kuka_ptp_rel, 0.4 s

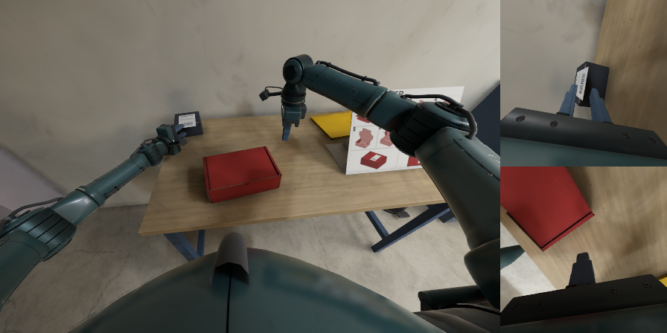R joints 86 26 -78 67 83 -98 -39, 575 -170 152, -1 1 -100, 98 -18 -1, 0. L joints 51 33 -58 62 -13 -8 -15, 744 233 88, 95 -25 -19, -19 0 -98, 25. Torso joints 368. Base. Head -5 46. Camera 109 -7 497, 69 -6 -72, -9 -100 0

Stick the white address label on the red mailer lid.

R: PTP_REL {A1 0.04, A2 -0.03, A3 0.00, A4 0.04, A5 0.00, A6 -0.05, A7 0.07}
R: GRIP(0.1)
L: PTP_REL {A1 -1.05, A2 -12.85, A3 17.70, A4 -17.17, A5 -11.92, A6 11.49, A7 -8.19}
